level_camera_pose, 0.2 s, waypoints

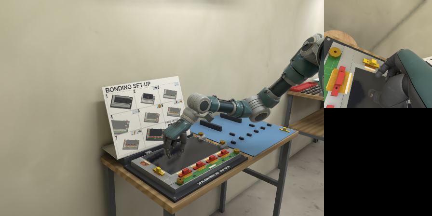R 51 480 927, -3 100 -2, -90 -4 -44, 14, tips 15 26 124, 15 68 125, 6 44 74, -10 40 66, -21 39 60. Base. Camera 565, 0 30 95, 100 -1 0
R513620482497600498410496456014t500500500i500500500m500500500r500500500l500500500 B500500500

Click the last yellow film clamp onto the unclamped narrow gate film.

R524620490497600499403497475014i500499500
